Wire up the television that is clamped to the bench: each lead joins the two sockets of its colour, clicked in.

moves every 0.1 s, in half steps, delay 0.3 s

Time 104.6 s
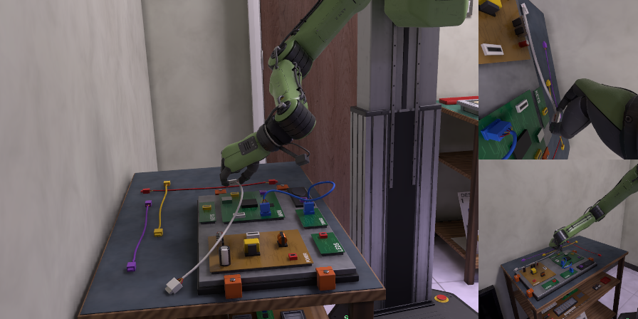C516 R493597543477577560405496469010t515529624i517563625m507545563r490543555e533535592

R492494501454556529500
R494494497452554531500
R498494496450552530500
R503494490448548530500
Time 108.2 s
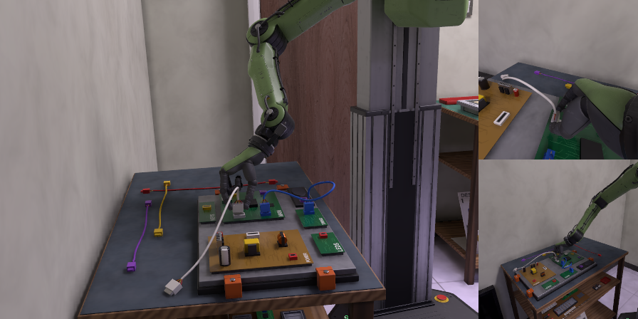C516 R495608535499591458400497496010t516529624i517563625m507545563r490543555e519521614

R501500506
R500500504
R496502498
R496502496
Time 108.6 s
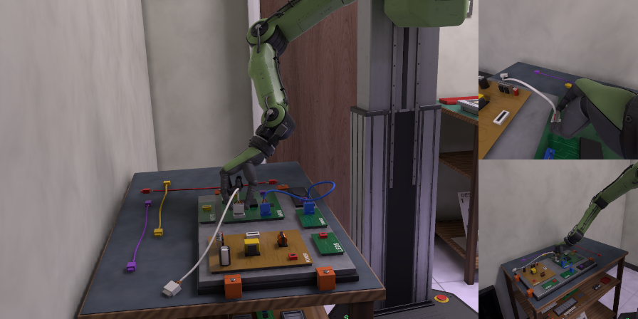C516 R495609536499591458400497496010t516529624i517563625m507545563r490543555e519520615

R501502492
R504500496
R506500501
R504500502
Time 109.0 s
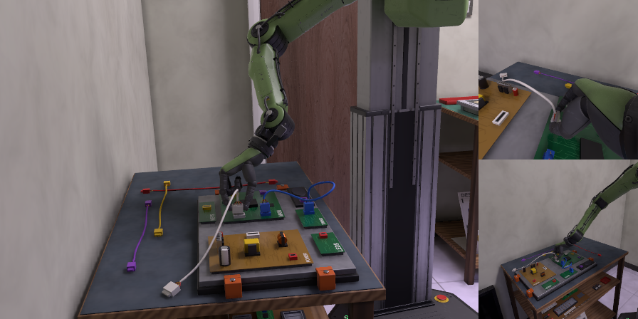C516 R495609535499591458400497496010t516529624i517563625m507545563r490543555e520521614

R500502504
R496502502502496500500
R492502499504488500500
R493502495504482500500
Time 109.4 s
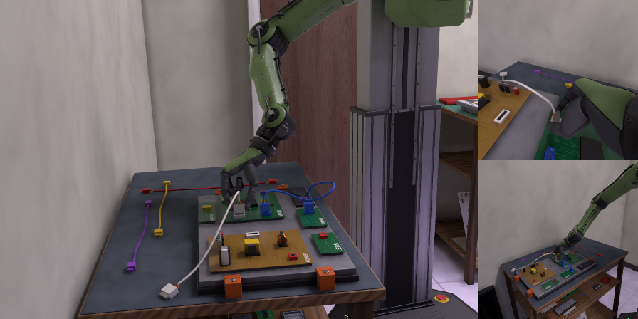C516 R496609536499591459400497496010t517529624i517563625m507545563r490543555e520521615

R496502496504480500500
R502502498504490500500
R506502501500506500500
R508502503498522500500
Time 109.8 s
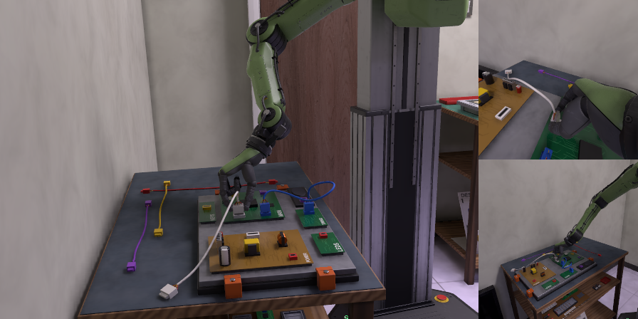C516 R495609535503592461401497486010t518529624i517563625m507545563r490543555e519519614

R507502505496530502500
R504502504498528502500
R498504504498518502500
R494504503500502500500
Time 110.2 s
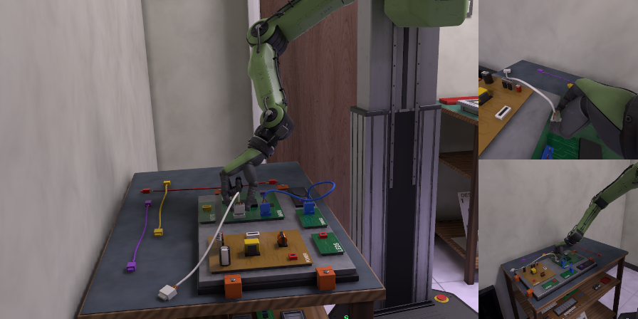C516 R496609536499592460400497494010t518529624i517563625m507545563r490543555e519521615

R492504503504482500500
R492504503506472501500
R494504503508472499500
R498504504506484501500t497522493
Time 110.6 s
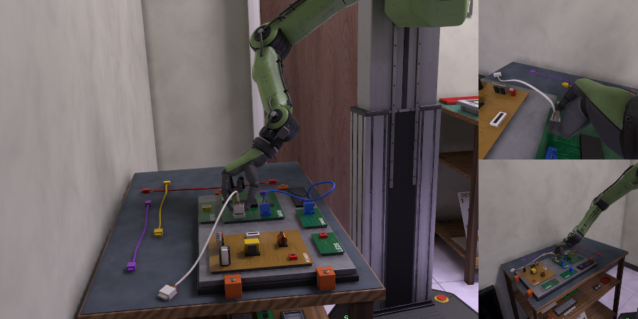C516 R495609536497592460400496498010t519529624i517563625m507545563r490543555e521522614

R500504504502502500500
R500506504500512500500
R500506504
hold
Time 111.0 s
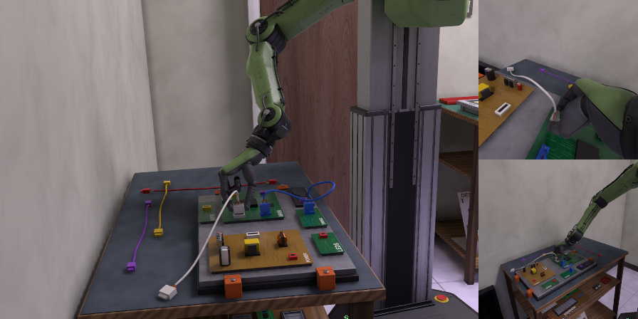C516 R495609536502593463401496486010t520529624i517563625m507545563r490543555e519519615

hold
hold
Rt497526491i503475490r500500501
R496506504502492500500t499536484i505466483
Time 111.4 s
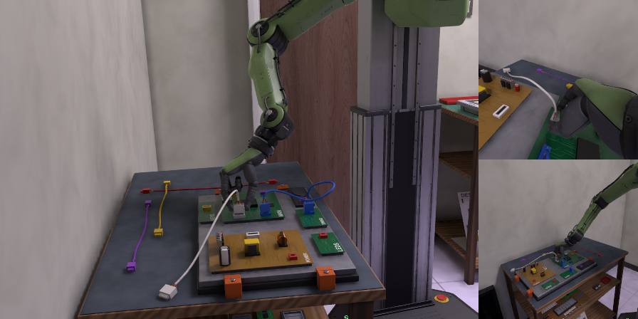C516 R495610536500592462401496490010t519529624i517563625m507545563r490543555e519520615

R493506505504484500500t500537483i506464482
R493508507506480501500t499537482i506464481
R493508507506484501500
R495510507502500500500
R499512508500518500500
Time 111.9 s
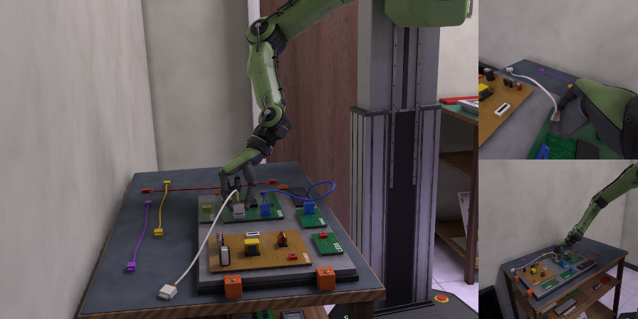C516 R495609536503593463402496483009t519530624i516563625m507545563r490543556e518518615

R501512508498526500500
R501512506498524500500
R499514506502508500500t498536483r500500499
R495514506504490500500
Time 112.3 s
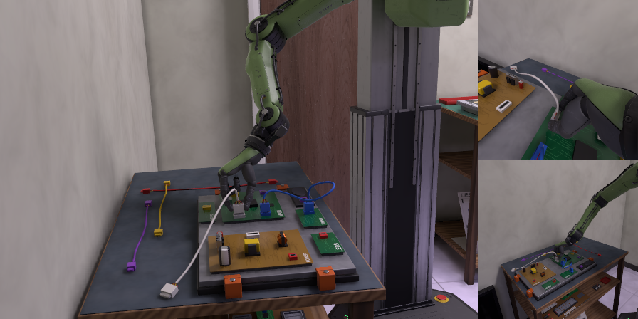C516 R495610537503593464402496483009t520531624i516563625m507545563r490543556e518519615

R493512505504488498500
R495512506
hold
Rt497536483i507463480
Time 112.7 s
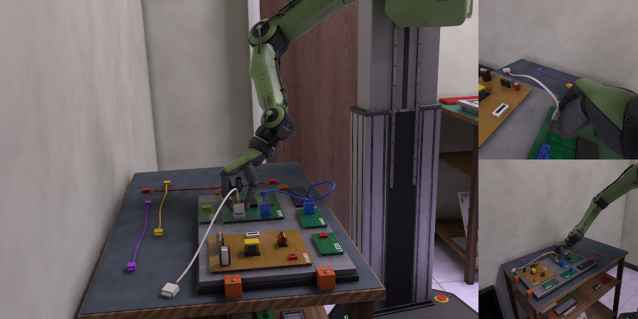C516 R495610537501593463401496487009t519531624i516563625m507545563r490543555e519520615

R495512506504500500500
R495512506506496501500
R495514506506492503500
R493516505508490501500
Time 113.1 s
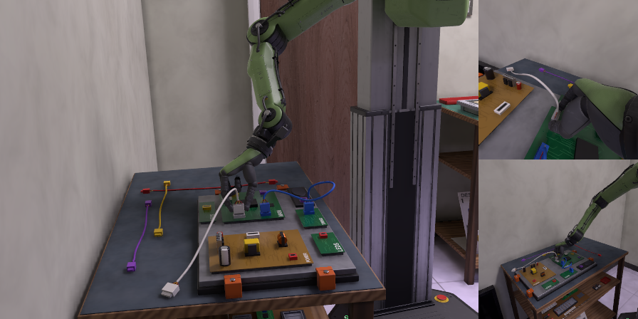C516 R495610537502593463401496486009t519531624i516563625m507545563r490543555e519520615

R493518507506492501500
R495520507504504500500t501536483i507463481
R499522508504516500500
R502516502502518500500
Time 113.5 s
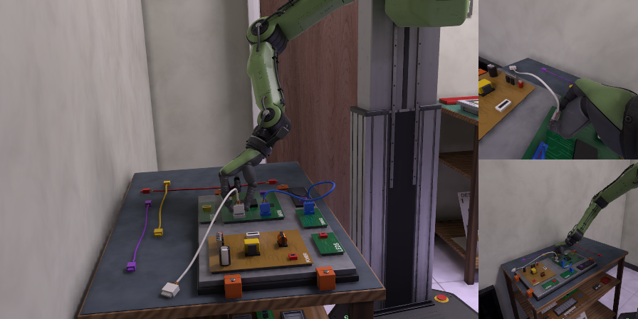C516 R495610537502594466402495480009t519531624i515563625m507545563r490543555e519519615

R502518500502514500500
R498514498502502498500
R496510496502492498500t502537482i507462480
R496510496502490498500
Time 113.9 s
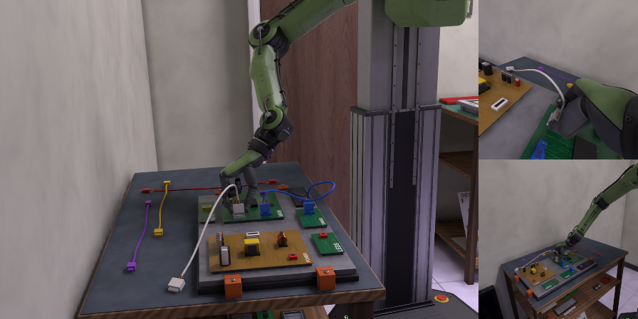C516 R495612538499594466401494487009t518531624i516563625m507545563r490543555e521523615

hold
hold
hold
R498504498
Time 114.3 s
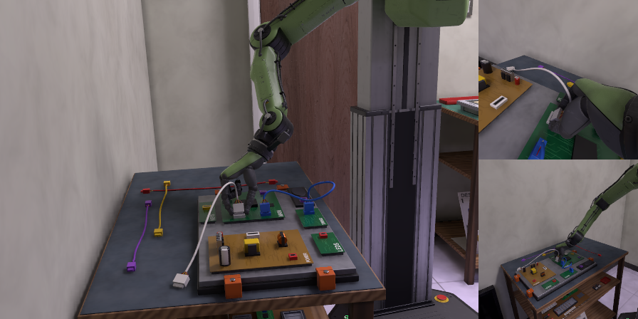C516 R495613538500594467401495484009t518531624i515563625m507545563r490543555e521523615

R500498498500500500500t501533486i506466484
Rt500529488i505470487
R500498498t500527490i505472489
R500492500t500525491i504474490
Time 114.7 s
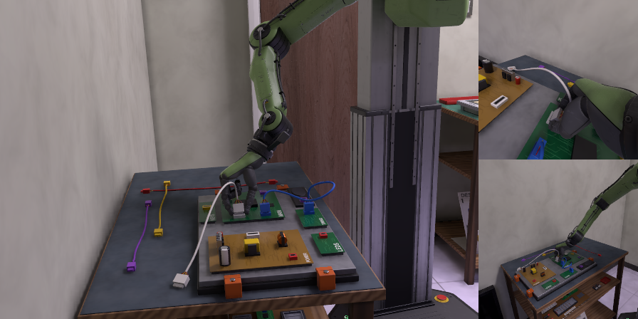C516 R495612538500594467401495484009t518531624i515564625m507545563r490543555e521522615

R498484502498500500500t499523492i504475491
R499478506t500523492
R499476510498500500500i504476491
R499482506t501522493i504477492
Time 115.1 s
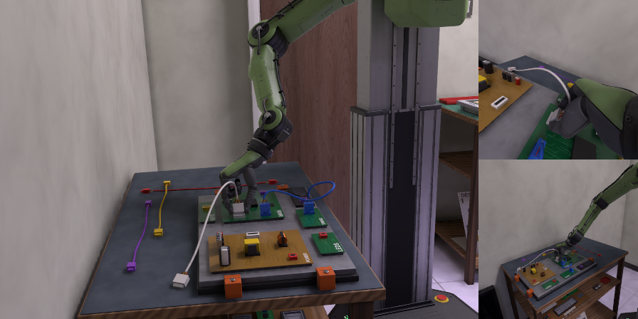C516 R495611538500594467401495484009t518530624i515564625m507545563r490543555e519520615

R500492502
hold
Ri504478492
Rt501522493
